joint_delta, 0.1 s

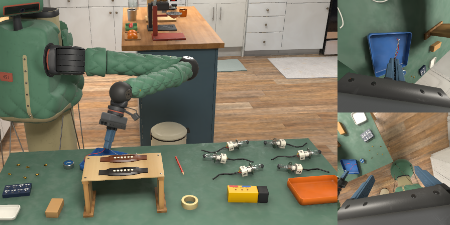R joints 119 24 -83 112 122 -96 92, 539 70 384, 0 0 -100, 0 -100 0, 110. L joints 111 110 -109 140 81 -65 -85, 483 502 70, 47 -19 -86, 76 -40 51, 1. Torso joints 520. Camera 1779 874 834, -90 -10 -43, -11 99 0

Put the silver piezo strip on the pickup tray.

L477506479507469530505499
